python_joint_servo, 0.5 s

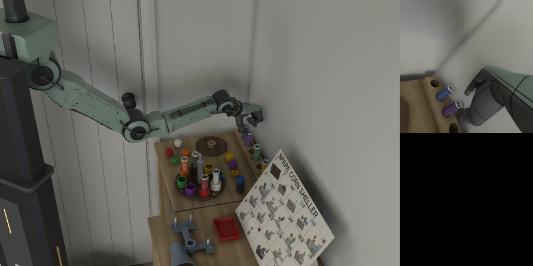R joints 42 38 62 16 -53 -31, 704 -474 113, 15 -19 -97, 94 -27 20, 22, tips 19 28 149, 20 85 150, 8 52 90, -13 48 79. Torso joints 667. Base. Camera -1024 -1097 1415, 72 36 -59, 45 -89 1
arm.servo_j([0.726, 0.672, 1.083, 0.276, -0.933, -0.544])
arm.gripper.move(0.022)
arm.move_thumb(0.019, 0.028, 0.149)
arm.move_index(0.020, 0.085, 0.150)
arm.move_middle(0.008, 0.052, 0.090)
arm.move_ring(-0.013, 0.048, 0.079)
torso.move(0.667)
base.move(0.000, 0.000, 0.000)

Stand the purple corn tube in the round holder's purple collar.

arm.servo_j([0.725, 0.668, 1.013, 0.292, -0.861, -0.568])
arm.gripper.move(0.015)
arm.move_thumb(0.019, 0.033, 0.149)
arm.move_index(0.020, 0.080, 0.150)
arm.move_ring(-0.013, 0.049, 0.079)
